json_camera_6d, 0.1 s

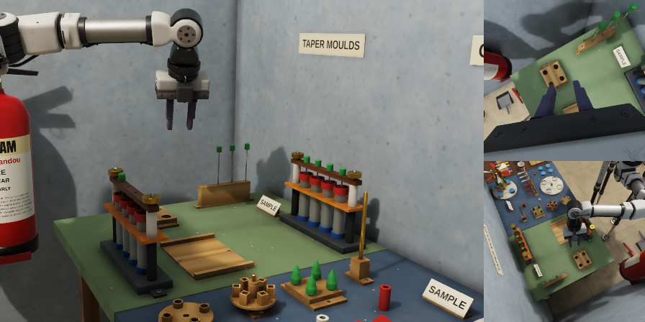R -140 -85 1199, -13 82 55, 97 -3 26, 34. Base. Camera 1237, 3 -97 -23
{"arm": {"position": [-0.140, -0.085, 1.199], "rotation": [-0.229, -0.569, 0.790, 0.965, -0.026, 0.260], "gripper": 0.034}, "base": [0.000, 0.000, 0.000]}

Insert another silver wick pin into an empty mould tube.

{"arm": {"position": [-0.115, -0.091, 1.248], "rotation": [-0.228, -0.575, 0.786, 0.965, -0.027, 0.261], "gripper": 0.034}, "base": [0.000, 0.000, 0.000]}
